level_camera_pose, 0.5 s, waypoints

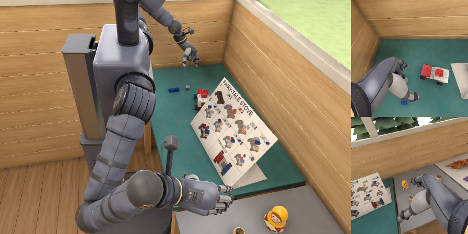R 112 580 392, 24 71 66, 94 0 -35, 96, tips 15 -12 123, 21 106 124, 4 106 125, -13 107 122, -28 104 102. L 124 752 1270, 5 86 -50, -76 -30 -58, 55, tips 15 1 124, 15 -94 125, 6 -44 74, -10 -40 66, -22 -39 59. Base. Camera 1723, 3 67 74, 100 -5 0
R528645348524571566594500465096t500500500i500500500m500500500r500500500l500500500 L531688567505586450424470442055t500500500i500500500m500500500r500500500l500500500 B500500500

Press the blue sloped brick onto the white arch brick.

L508721578520571432404500471055
